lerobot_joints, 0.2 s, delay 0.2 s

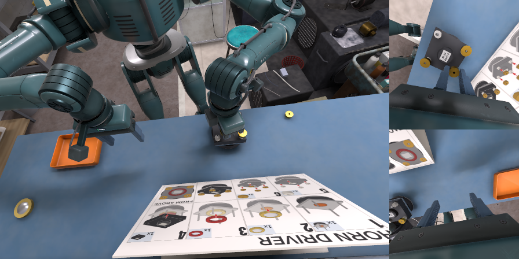R joints 104 47 -92 108 -78 96 -99, 428 -191 164, -1 0 -100, -34 -94 1, 72. L joints 81 18 -72 83 79 -104 147, 502 59 109, 1 0 -100, 100 -10 1, 24. Torso joints 372. Base. Camera 705 -56 587, -45 8 -89, 41 90 -13
{"right_j1.pos": 103.8, "right_j2.pos": 47.0, "right_j3.pos": -91.5, "right_j4.pos": 107.8, "right_j5.pos": -77.9, "right_j6.pos": 95.7, "right_j7.pos": -98.9, "right_grip.pos": 65, "left_j1.pos": 81.0, "left_j2.pos": 18.4, "left_j3.pos": -71.6, "left_j4.pos": 83.5, "left_j5.pos": 79.2, "left_j6.pos": -104.1, "left_j7.pos": 146.8, "left_grip.pos": 22, "t1.pos": 372.1, "forward.pos": 0.0, "left.pos": 0.0, "turn_left.pos": 0.0}

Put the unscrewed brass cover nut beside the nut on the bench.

{"right_j1.pos": 103.7, "right_j2.pos": 47.0, "right_j3.pos": -91.6, "right_j4.pos": 107.9, "right_j5.pos": -78.0, "right_j6.pos": 95.6, "right_j7.pos": -98.8, "right_grip.pos": 65, "left_j1.pos": 84.0, "left_j2.pos": 32.0, "left_j3.pos": -75.1, "left_j4.pos": 84.9, "left_j5.pos": 83.5, "left_j6.pos": -101.1, "left_j7.pos": 94.4, "left_grip.pos": 14, "t1.pos": 373.1, "forward.pos": -0.1, "left.pos": 0.0, "turn_left.pos": 0.0}
